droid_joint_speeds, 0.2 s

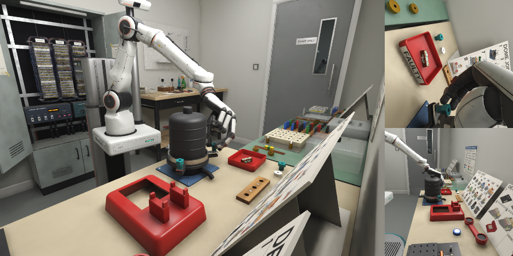R joints -30 14 114 -81 45 41, 631 151 90, 17 -55 -82, 95 30 -1, 19, tips 22 47 176, 34 88 178, 9 87 177, -14 58 93, -30 56 84. Torso joints 465. Base. Camera 1122 -361 361, -74 61 -29, 63 77 1

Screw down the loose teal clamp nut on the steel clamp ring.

[-0.19, 0.57, -0.81, 0.17, 1.46, -0.03, 0.98, 0.001, 0.028, -0.007, -0.001, -0.011, -0.004, 0.000, -0.010, -0.003, 0.000, 0.000, -0.010, 0.002, 0.000, -0.007, 0.000, 0.000, 0.000, 0.00]
